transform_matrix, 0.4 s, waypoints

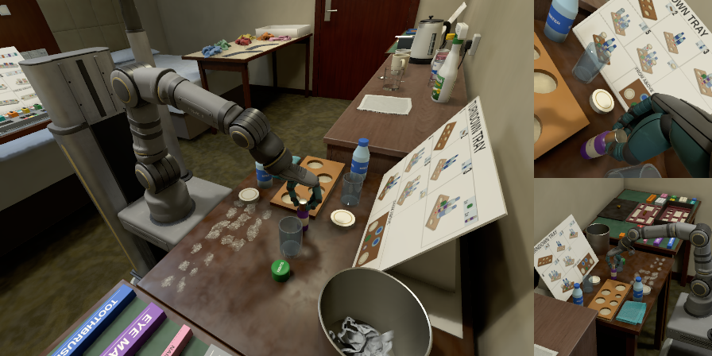R 513 43 82, 0 0 -100, 96 27 1, 15, tips 13 23 104, 18 51 106, 4 50 105. Base. Camera 687 -379 481, -44 69 -58, 86 50 -7
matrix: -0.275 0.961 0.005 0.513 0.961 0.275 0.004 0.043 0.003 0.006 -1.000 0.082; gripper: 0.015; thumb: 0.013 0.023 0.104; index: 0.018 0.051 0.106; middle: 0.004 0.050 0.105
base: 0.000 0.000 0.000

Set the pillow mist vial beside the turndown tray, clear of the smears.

matrix: -0.198 0.980 0.005 0.511 0.980 0.198 0.003 0.043 0.002 0.006 -1.000 0.103; gripper: 0.026; thumb: 0.013 0.016 0.104; index: 0.018 0.058 0.106; middle: 0.004 0.058 0.105
